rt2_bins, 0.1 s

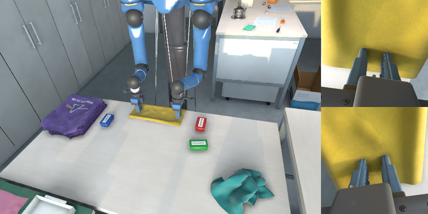R 379 -133 814, -1 0 -100, 100 0 -1, 24. L 377 142 815, -1 0 -100, -100 0 1, 25. Base. Camera 1349 424 1713, -72 -30 -63, -32 94 -8

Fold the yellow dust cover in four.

0 131 128 128 128 128 128 189 131 128 128 128 128 128 188 128 128 128
